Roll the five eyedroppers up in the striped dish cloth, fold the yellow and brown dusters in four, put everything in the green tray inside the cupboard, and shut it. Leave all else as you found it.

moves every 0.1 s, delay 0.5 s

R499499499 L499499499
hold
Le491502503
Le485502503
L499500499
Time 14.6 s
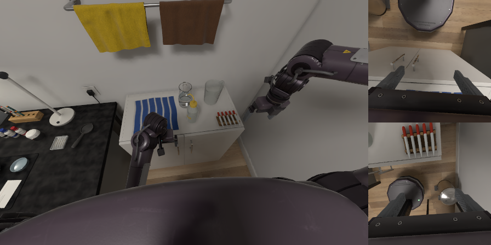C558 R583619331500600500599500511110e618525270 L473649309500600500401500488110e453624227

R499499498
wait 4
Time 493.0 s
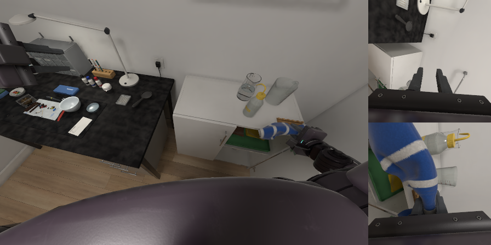C558 R622623322519547586513412546019e615517272 L417548331529553580494418557028e368547217

hold
R499500499
R499502499e499504501 L500503499e500504502
R500506499e499507501 L500507499e500508502
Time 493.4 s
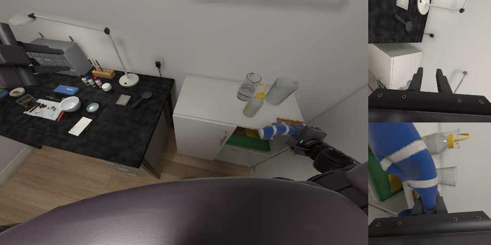C558 R622623322519547586513412545019e615517272 L417548331529553580494418557028e368547217

R500510499e499511500 L500511498e500512502
R500513500e499514500 L499513498e500515501
R500517499e499518500 L499517499e500518502
R500519499e500521500 L500520499e500521501
R500523499e502524499 L500523499e500521499
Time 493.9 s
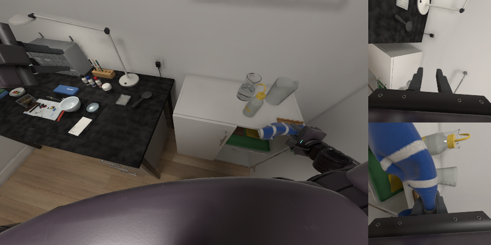C558 R622623322519547586513412545019e615518272 L417548331529553580494418557028e368547217

R500524499e503525498 L500524499e501520497
R500523499e502524499 L500523498e500521499
R499520499e501521500 L500519498e500520501
R499517498e500518500 L500517499e500518502
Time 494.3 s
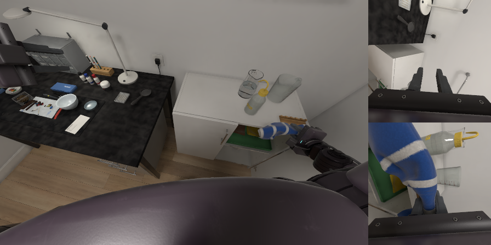C558 R622623322519547586513412545019e615517272 L417548331529553580494418557028e368547217

R500517498e500518500 L499518499e500517501
R500518499e500518500 L499518499e500518500
R500517499e499518500 L500517499e500519501
R500518499e499519500 L500519499e500520502
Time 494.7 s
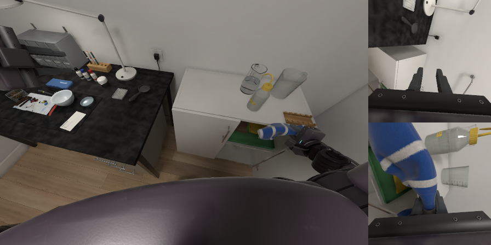C558 R622624322519547586513412545019e616519271 L417549330529553580494418557028e368547216

R499519499e499520501 L500519499e500521502
R499520500e500521501 L500520499e500521501
R500519499e500520500 L500519499e500519501
R500518499e500519500 L500518498e500520501
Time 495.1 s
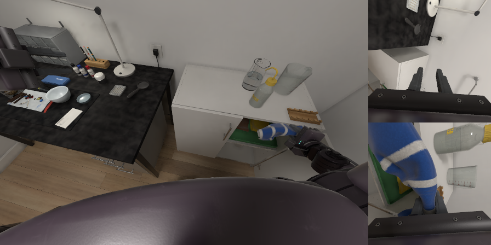C558 R622625322519547586513412545019e616519271 L417550331529553580494418557028e368547216

R500518499e500519500 L500519498e500519501
R500518499e500519500 L500518499e500518500
R500519499e500519500 L499519499e500519501
R500518499e500519500 L499518499e500519501
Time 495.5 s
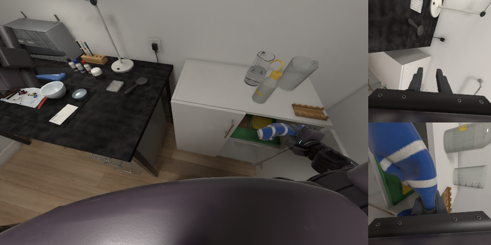C558 R622624322519547586513412545019e616519272 L417549331529553580494418557028e368547216

R500516499e499517500 L500516499e500518502
R500518499e500519500 L500519499e500519501
R499517499e499518501 L500518499e500519502
R500518499e500519500 L500517499e500519501
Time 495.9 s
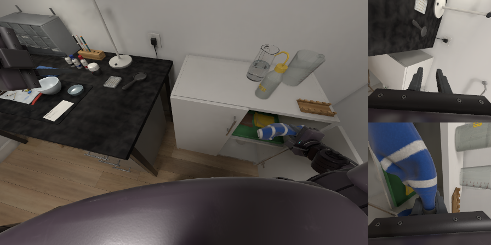C558 R622625322519547586513412545019e616519271 L417550331529553580494418557028e368547216

R500518499e500519500 L500519499e500519501
R500517499e500519500 L500518499e500519501
R500516499e499517500 L500517499e500518501
R500518499e499519500 L500517499e500519501
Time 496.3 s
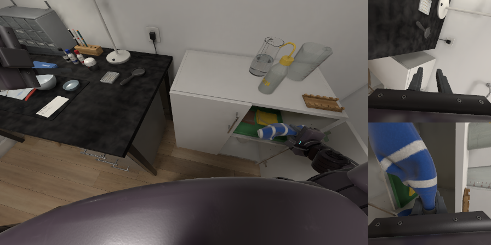C558 R622624322519547586513412545019e616519271 L417550331529553580494418557028e368547216

R499520500e500521500 L499520499e500521501
R499519500e500520500 L499520499e500520501
R500519499e500520500 L500519499e500519500
R500519499e500520501 L500519498e500520501
